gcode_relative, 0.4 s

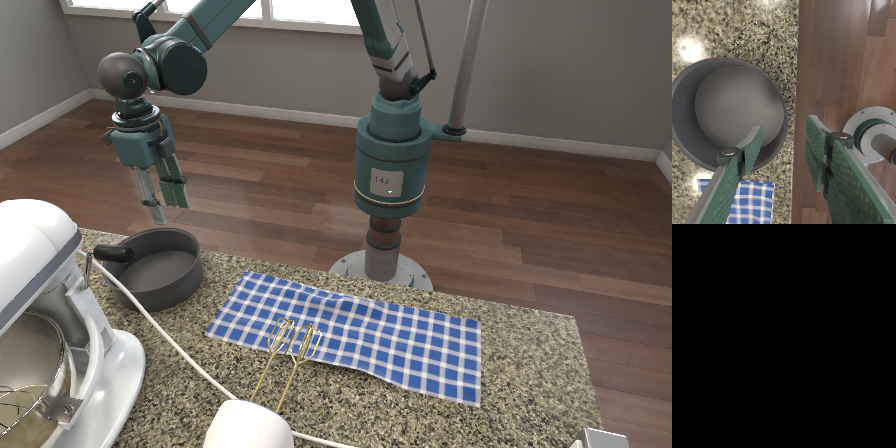R 805 -442 146, 0 2 -100, -100 1 0, 59. Camera 1460 118 723, -75 -18 -63, -24 97 0

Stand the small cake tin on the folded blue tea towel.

G91 G1 X-0.1 Y-2.1 Z-14.2 A0.0 B-0.1 C0.1 S59.4
